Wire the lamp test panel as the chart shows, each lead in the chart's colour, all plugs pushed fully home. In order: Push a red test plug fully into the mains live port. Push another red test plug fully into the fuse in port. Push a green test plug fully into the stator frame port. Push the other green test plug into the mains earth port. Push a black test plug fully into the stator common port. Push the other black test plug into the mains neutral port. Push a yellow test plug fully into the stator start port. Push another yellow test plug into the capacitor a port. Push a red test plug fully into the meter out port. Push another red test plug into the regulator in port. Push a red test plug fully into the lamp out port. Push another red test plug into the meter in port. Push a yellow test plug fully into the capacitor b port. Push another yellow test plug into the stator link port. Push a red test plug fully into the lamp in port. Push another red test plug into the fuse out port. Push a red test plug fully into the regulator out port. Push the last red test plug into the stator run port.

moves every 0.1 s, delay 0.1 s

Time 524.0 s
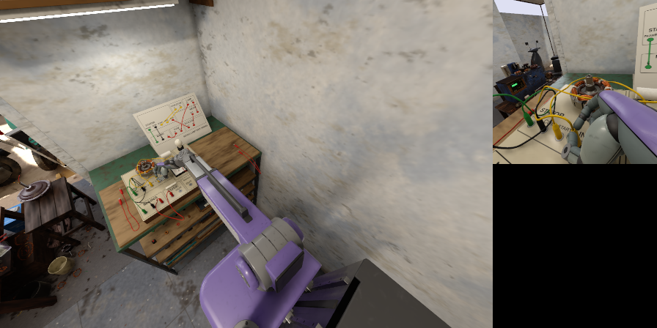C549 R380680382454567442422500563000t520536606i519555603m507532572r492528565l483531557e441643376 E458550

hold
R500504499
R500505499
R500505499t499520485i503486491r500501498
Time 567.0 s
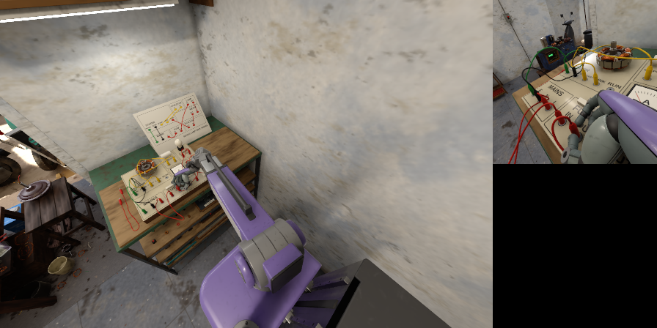C549 R414683366488567427406517531000t518533604i518562604m507534582r492530573l482531566e460641376 E458550

Rt500500499i500500501r500501503
Ri500499500r500501503
Rm500500501l500501502
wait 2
R500496499505500503500
R499493499511499506500
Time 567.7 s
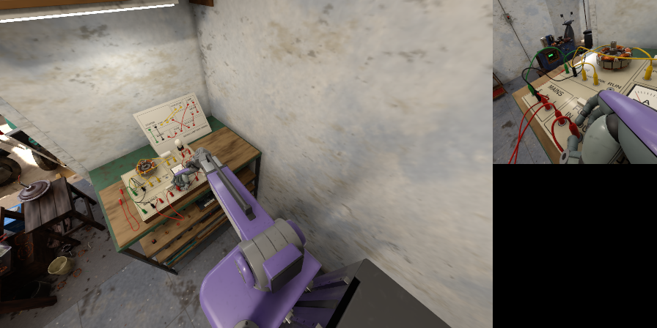C549 R414683366487567427407517531004t518531604i518565605m506536587r491531578l482532570e460641376 E458550

R500491498514499508500
R500492498513499508500
R500495499509500505500
hold
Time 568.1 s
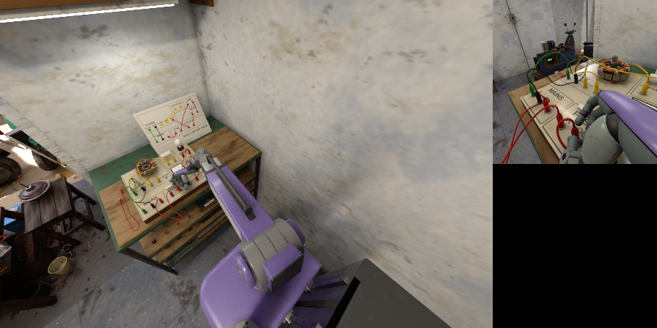C549 R413681366482577439405503532004t518531604i518565605m506536587r491531579l481532571e462638370 E458550

R501499500
Rt500501500i500498499
Rt500504500i501495499
hold
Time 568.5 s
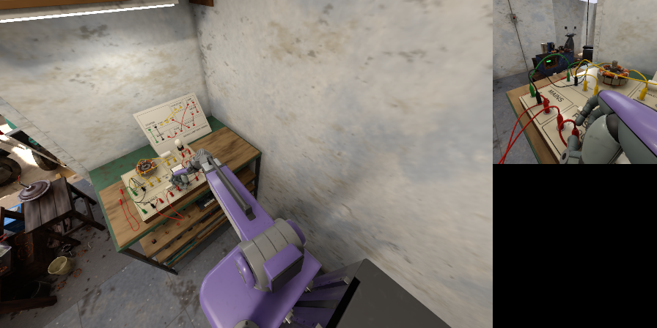C549 R413680367480579442405500532004t518532604i518564605m506536587r491531579l481532571e463637369 E458550

Rt500504500i501495499
Ri501495499
Rt500502500i500495499
Rt500498499i500499499
